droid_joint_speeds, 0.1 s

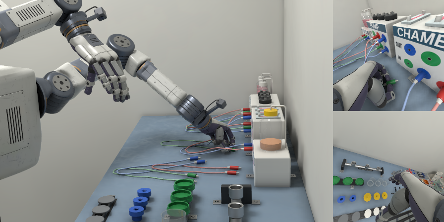R joints 124 8 -79 95 -92 101 -93, 445 76 345, 0 0 -100, 100 0 0, 96, tips 15 -12 123, 21 106 124, 4 106 125, -13 107 122, -28 104 102. L joints 39 107 -73 102 43 -51 140, 358 722 -2, 42 9 -90, 21 -98 0, 4, tips 18 -31 108, 20 -56 109, 6 -45 63, -10 -42 57, -22 -42 51. Torso joints 625. Base. Camera 1346 -791 614, -62 74 -25, 77 63 -5

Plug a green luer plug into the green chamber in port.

[0.00, 0.00, 0.00, 0.00, 0.00, 0.00, 0.00, 0.00, 0.000, 0.000, 0.000, 0.000, 0.000, 0.000, 0.000, 0.000, 0.000, 0.000, 0.000, 0.000, 0.000, 0.000, 0.000, 0.00, 0.00, 0.00, 0.00, 0.00, 0.00, 0.00, 0.82, 0.000, 0.000, 0.000, 0.000, -0.013, -0.003, 0.000, 0.000, 0.030, 0.000, 0.000, 0.000, -0.006, 0.002, 0.022, 0.000, 0.000, 0.000, 0.00]
